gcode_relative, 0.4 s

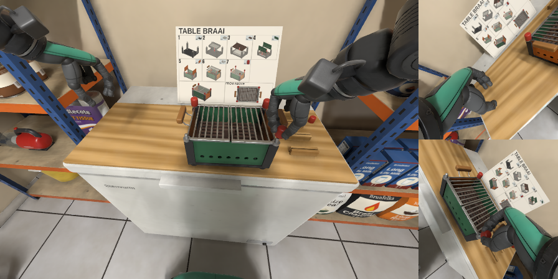R 433 -118 169, 2 -5 -100, 87 50 -1, 12, tips 16 29 125, 24 54 125, 7 59 126, -10 43 56, -22 42 51. L 497 326 194, -1 0 -100, -96 27 1, 36, tips 15 -21 125, 24 -72 125, 6 -73 126, -10 -40 66, -22 -39 60. Base. Head 5 36. Camera 162 8 402, 69 8 -72, 9 -100 -2

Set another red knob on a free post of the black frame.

T1 G91 G1 X-0.1 Y0.9 Z-10.9 A-1.0 B-0.3 C-0.2 S0.2
T2 G91 G1 X0.0 Y0.0 Z0.0 A0.0 B0.0 C0.0 S36.2
